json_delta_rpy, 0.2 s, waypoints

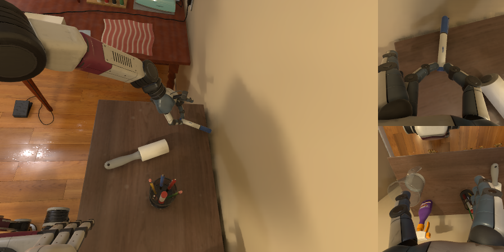R 457 58 237, 0 0 -100, 0 100 0, 126, tips 0 -75 145, 23 74 147, 0 74 147, -23 74 147. L 711 485 57, 61 -20 -77, -34 -94 -3, 8, tips 0 14 144, 23 -88 140, 0 -12 146, -23 -88 140. Camera 590 111 683, 21 47 -86, 98 -8 19

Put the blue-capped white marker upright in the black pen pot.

{"right": {"position": {"x": -0.1, "y": -0.1, "z": 0.0}, "rotation": {"roll": 0.1, "pitch": 0.0, "yaw": 0.0}}, "left": {"position": {"x": -7.5, "y": -10.7, "z": 37.7}, "rotation": {"roll": -4.1, "pitch": 3.4, "yaw": 4.6}, "grip": 0.00, "thumb": {"thumb_x": 0.0, "thumb_y": -16.3, "thumb_z": -7.5}, "index": {"index_x": 0.0, "index_y": 4.3, "index_z": 2.5}, "middle": {"middle_x": 0.0, "middle_y": 26.3, "middle_z": -14.1}, "ring": {"ring_x": 0.0, "ring_y": 4.3, "ring_z": 2.5}}}
